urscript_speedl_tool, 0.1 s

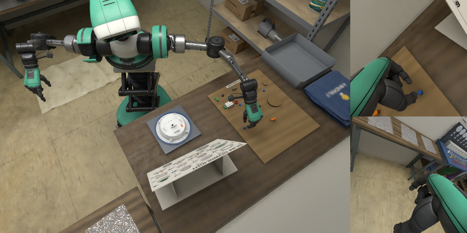R -689 857 651, 0 100 0, 2 0 -100, 55, tips 15 -1 125, 15 94 125, 6 43 74, -10 40 66, -22 39 60. L 351 999 525, 0 100 0, -37 0 93, 9, tips 15 -30 124, 15 -64 125, 6 -44 74, -10 -40 66, -21 -39 60. Base. Camera 1870, -3 87 50, 100 3 0

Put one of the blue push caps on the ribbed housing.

speedl(in_tool([0.000, 0.000, 0.000, 0.00, 0.00, 0.00]), a=5) # right
rq_move(110) # right
set_thumb([0.000, 0.000, 0.000]) # right
set_index([0.000, 0.000, 0.000]) # right
set_middle([0.000, 0.000, 0.000]) # right
set_ring([0.000, 0.000, 0.000]) # right
set_little([0.000, 0.000, 0.000]) # right
speedl(in_tool([-0.005, -0.002, 0.061, 0.00, 0.00, 0.00]), a=5) # left
rq_move(225) # left
set_thumb([0.000, 0.000, 0.000]) # left
set_index([0.000, 0.000, 0.000]) # left
set_middle([0.000, 0.000, 0.000]) # left
set_ring([0.000, 0.000, 0.000]) # left
set_little([0.000, 0.000, 0.000]) # left
set_base([0.000, 0.000, 0.00])
